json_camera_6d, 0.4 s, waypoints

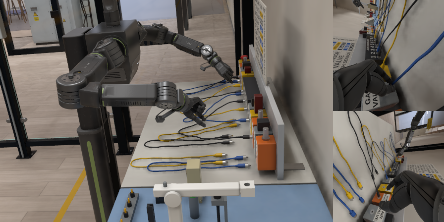R 125 35 1340, 72 66 22, 10 -41 90, 20, tips 13 17 105, 13 62 106, 5 37 62, -8 34 55, -18 32 50. L 338 -154 2046, 70 65 30, -8 -35 93, 0, tips 11 -28 105, 14 -42 105, 6 -38 53, -8 -37 47, -18 -35 43. Base. Camera 721, -10 -92 -38
{"right": {"position": [0.125, 0.035, 1.340], "rotation": [-0.691, 0.624, 0.365, 0.104, -0.414, 0.904], "gripper": 0.020, "thumb": [0.013, 0.017, 0.105], "index": [0.013, 0.062, 0.106], "middle": [0.005, 0.037, 0.062], "ring": [-0.008, 0.034, 0.055], "little": [-0.018, 0.032, 0.050]}, "left": {"position": [0.338, -0.154, 2.046], "rotation": [-0.715, 0.673, 0.192, -0.077, -0.348, 0.934], "gripper": 0.000, "thumb": [0.011, -0.028, 0.105], "index": [0.014, -0.042, 0.105], "middle": [0.006, -0.038, 0.053], "ring": [-0.008, -0.037, 0.047], "little": [-0.018, -0.035, 0.043]}, "base": [0.000, 0.000, 0.000]}

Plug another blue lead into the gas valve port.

{"right": {"position": [0.125, 0.036, 1.340], "rotation": [-0.692, 0.623, 0.366, 0.104, -0.415, 0.904], "gripper": 0.020, "thumb": [0.012, 0.016, 0.104], "index": [0.013, 0.062, 0.106], "middle": [0.005, 0.037, 0.062], "ring": [-0.008, 0.034, 0.055], "little": [-0.018, 0.032, 0.050]}, "left": {"position": [0.350, -0.156, 2.037], "rotation": [-0.670, 0.742, 0.029, -0.298, -0.304, 0.905], "gripper": 0.000, "thumb": [0.015, -0.047, 0.099], "index": [0.017, -0.027, 0.098], "middle": [0.006, -0.038, 0.053], "ring": [-0.008, -0.036, 0.048], "little": [-0.017, -0.034, 0.044]}, "base": [0.000, 0.000, 0.000]}
